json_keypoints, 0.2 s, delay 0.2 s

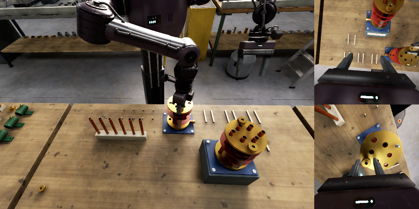R 445 -7 195, 0 0 -100, -72 69 0, 39. L 478 270 348, 37 -13 -92, -34 -94 0, 82. Base. Camera 855 -225 736, -65 16 -75, 29 96 -4
{"right": {"points": [444.6, -6.6, 315.1, 466.2, -27.1, 195.1, 423.4, 13.7, 195.0]}, "left": {"points": [433.5, 286.0, 458.5, 460.4, 222.3, 347.9, 495.4, 318.5, 348.3]}, "base": [0.0, 0.0, 0.000]}

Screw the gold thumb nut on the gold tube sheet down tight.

{"right": {"points": [445.2, -6.3, 315.7, 474.5, -1.5, 195.8, 416.2, -11.5, 195.7]}, "left": {"points": [433.4, 286.7, 458.5, 460.3, 222.8, 348.0, 495.2, 319.1, 348.3]}, "base": [0.0, -0.1, 0.000]}
